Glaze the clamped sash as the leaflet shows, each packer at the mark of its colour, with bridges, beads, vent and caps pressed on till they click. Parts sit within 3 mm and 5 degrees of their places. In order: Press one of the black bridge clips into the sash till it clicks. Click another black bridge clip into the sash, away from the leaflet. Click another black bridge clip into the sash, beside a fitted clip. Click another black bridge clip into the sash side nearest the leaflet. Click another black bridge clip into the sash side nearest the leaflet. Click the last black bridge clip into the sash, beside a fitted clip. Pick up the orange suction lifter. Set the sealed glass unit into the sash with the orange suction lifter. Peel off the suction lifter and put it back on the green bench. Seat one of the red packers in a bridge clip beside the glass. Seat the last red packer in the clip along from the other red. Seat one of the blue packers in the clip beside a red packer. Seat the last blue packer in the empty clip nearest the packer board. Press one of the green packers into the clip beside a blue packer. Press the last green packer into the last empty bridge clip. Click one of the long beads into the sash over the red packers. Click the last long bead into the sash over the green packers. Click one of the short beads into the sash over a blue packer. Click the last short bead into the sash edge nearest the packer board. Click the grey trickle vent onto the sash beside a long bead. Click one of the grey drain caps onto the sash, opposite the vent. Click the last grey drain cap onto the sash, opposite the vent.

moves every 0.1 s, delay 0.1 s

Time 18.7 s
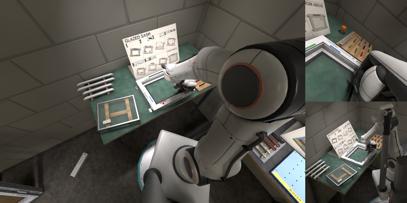C562 R552669367500600500587500549000t530563614i525567676m509562606r486557594l469555585e540531274

R497502500
R497502501i500499500
R497501501i499501501
R496501500i499500500
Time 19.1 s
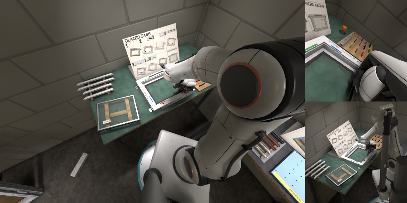C562 R551669368500600500587500550000t530563614i525567676m509562606r486557594l469555585e540531274

R496501500i499502500
R496500500i500502501
R497500500i500502501
R496501500
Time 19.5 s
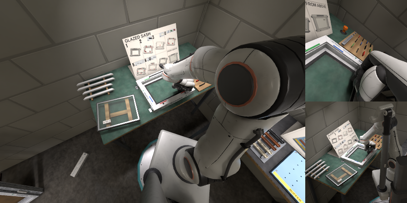C562 R549669368500600500587500549000t530563614i525567677m509562606r486557594l469555585e539532275

R496502500
R496502500
R496502500
R496502500i499502501
